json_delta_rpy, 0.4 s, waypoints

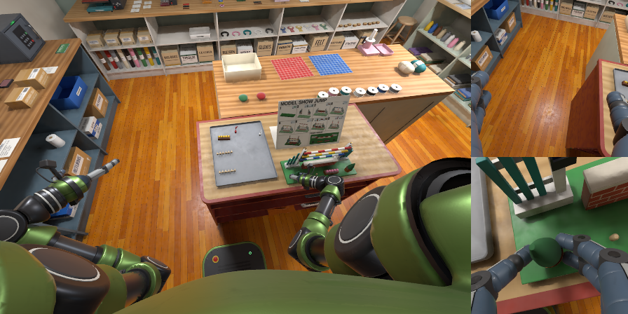R 461 -415 49, 59 1 -81, -16 -98 -13, 24, tips 0 -23 145, 12 15 146, -12 21 146. L 419 400 458, 81 14 -58, 17 -98 0, 126, tips 0 75 145, 12 -74 147, -12 -74 147. Base. Camera 98 -10 954, 51 -8 -86, -16 -99 0

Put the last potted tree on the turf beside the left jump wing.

{"right": {"position": {"x": 0.1, "y": -0.1, "z": -1.8}, "rotation": {"roll": -0.1, "pitch": 0.1, "yaw": 0.0}, "grip": 0.35, "thumb": {"thumb_x": 0.0, "thumb_y": -11.6, "thumb_z": 0.0}, "index": {"index_x": 0.0, "index_y": 16.5, "index_z": -0.1}, "middle": {"middle_x": 0.0, "middle_y": 9.9, "middle_z": 0.0}}, "left": {"position": {"x": 0.5, "y": -0.4, "z": 0.1}}, "base": {"forward": 0.1, "left": 0.0, "turn_left": 0.0}}
